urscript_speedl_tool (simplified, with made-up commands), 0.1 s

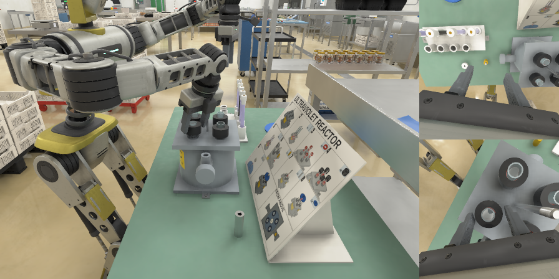R -44 320 717, -23 94 26, 75 0 66, 57. L 65 191 978, 0 100 0, -28 0 -96, 58. Base. Camera 523, 0 45 89, 100 -1 0

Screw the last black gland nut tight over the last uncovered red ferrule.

right: speedl(in_tool([0.004, -0.010, 0.000, -0.68, -0.05, 1.94]), a=5)
right: rq_move(215)
left: speedl(in_tool([0.000, 0.000, 0.000, 0.00, 0.00, 0.00]), a=5)
left: rq_move(121)
set_base([0.000, 0.000, 0.00])
